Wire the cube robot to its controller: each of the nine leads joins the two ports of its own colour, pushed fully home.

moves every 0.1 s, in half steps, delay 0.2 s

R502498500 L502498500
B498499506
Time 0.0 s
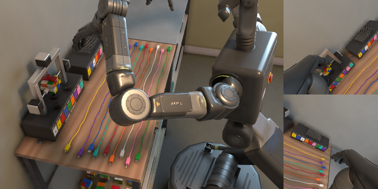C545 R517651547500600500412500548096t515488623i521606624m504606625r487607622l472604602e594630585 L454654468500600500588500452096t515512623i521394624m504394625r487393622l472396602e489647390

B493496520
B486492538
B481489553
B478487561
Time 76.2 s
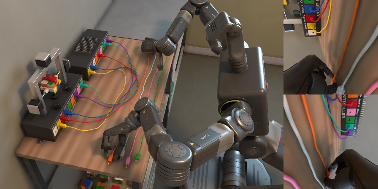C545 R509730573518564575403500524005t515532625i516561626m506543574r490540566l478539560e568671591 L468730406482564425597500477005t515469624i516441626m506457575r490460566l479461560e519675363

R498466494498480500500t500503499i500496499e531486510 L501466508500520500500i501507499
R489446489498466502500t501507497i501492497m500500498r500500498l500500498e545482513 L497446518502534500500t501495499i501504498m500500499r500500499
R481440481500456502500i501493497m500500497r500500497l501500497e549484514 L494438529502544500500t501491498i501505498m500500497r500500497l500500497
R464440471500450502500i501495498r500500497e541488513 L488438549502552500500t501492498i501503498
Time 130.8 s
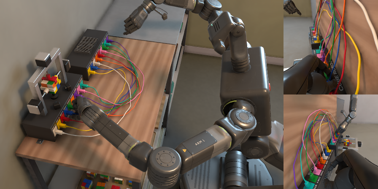C545 R478697569425565512485500401012t515528624i515566625m507543574r490541566l478539560e587685601 L428723451425564518477500403000t517463623i517444624m506457573r490460563l479461557e514689368

Lt499502500i499499500r500500502
Li500501500
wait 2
L504490498t500502500i500498500
L508478497
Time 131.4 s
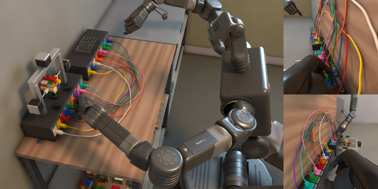C545 R478697569425565512485500401012t515528624i515566625m507543574r490541566l478539560e587686601 L429723451425564518477500403009t515470624i515436625m506457574r490460566l479461560e515688367

L514458493
L523440484
L536424471
L547416460
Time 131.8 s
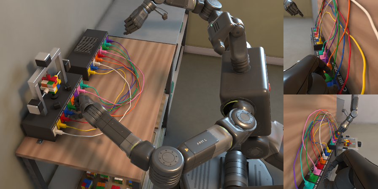C545 R478697569425565512485500401012t515528624i515566625m507543574r490541566l478539560e587686601 L430719451425564518477500403011t515472624i515435625m506457574r490460566l479461560e516686367

L553422456e539474459
L555434458e539478461
L550456468
L540470477
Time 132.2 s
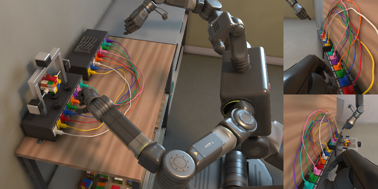C545 R478697569425565512485500401012t515528624i515566625m507543574r490541566l478539560e587686601 L438704444425564518477500403011t515472624i515434625m506457574r490460566l479461560e522682360

L527484488
L517490493
hold
L504496498
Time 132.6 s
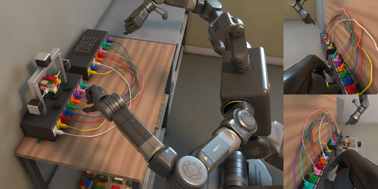C545 R478697569425565512485500401012t515528624i515566625m507543574r490541566l478539560e587686601 L446698440425564518477500403011t515472624i515434625m506457574r490460566l479461560e528680354

hold
hold
hold
hold
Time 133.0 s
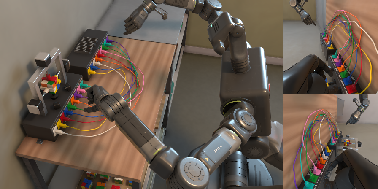C545 R478697569425565512485500401012t515528624i515566625m507543574r490541566l478539560e587686601 L447697439425564518477500403011t515472624i515434625m506457574r490460566l479461560e529680354

hold
hold
hold
hold
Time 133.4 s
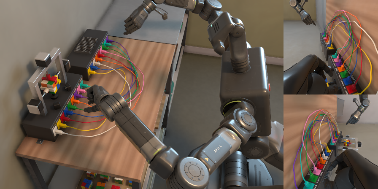C545 R478697569425565512485500401012t515528624i515566625m507543574r490541566l478539560e587686601 L447697439425564518477500403011t515472624i515434625m506457574r490460566l479461560e529680354

hold
hold
hold
hold
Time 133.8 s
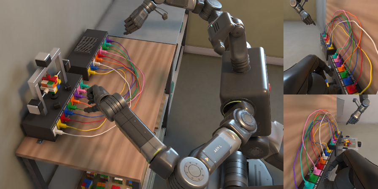C545 R478697569425565512485500401012t515528624i515566625m507543574r490541566l478539560e587686601 L447697439425564518477500403011t515472624i515434625m506457574r490460566l479461560e529680354

done
